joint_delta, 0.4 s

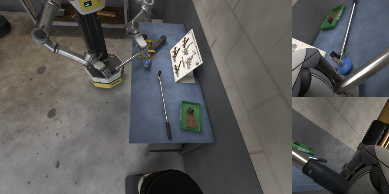R joints 47 58 -80 91 -35 -41 128, 750 -249 111, 61 15 -78, 79 -1 61, 1, tips 16 34 133, 24 56 135, 6 48 134, -11 57 130. L joints 64 39 -72 100 35 -82 79, 715 109 143, -2 10 -99, -100 -7 1, 0, tips 17 -41 132, 25 -56 135, 6 -49 131, -11 -49 129. Torso joints 786. Base. Camera 1444 -520 1025, -35 36 -87, 63 77 7

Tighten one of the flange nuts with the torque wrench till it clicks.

R502502499504505500496499t500531488i497481491m500492495r500499500 L461506466541304515574500t493475489i495521490m500501499r500503499 B500500500
